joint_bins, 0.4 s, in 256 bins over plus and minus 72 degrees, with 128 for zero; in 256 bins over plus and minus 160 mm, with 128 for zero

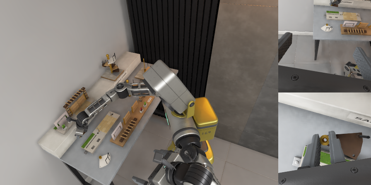R joints 85 20 -95 51 -108 62 45, 682 -187 76, 45 -7 -89, -14 -99 0, 16. L joints 55 102 12 108 -40 92 -6, 250 313 510, 59 -56 -58, -72 -70 -6, 110. Torso joints 424. Base. Camera 237 617 1153, 0 -72 -70, -98 13 -12

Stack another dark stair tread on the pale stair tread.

140 155 134 160 139 138 105 0 128 128 128 128 128 128 128 255 128 128 128 128
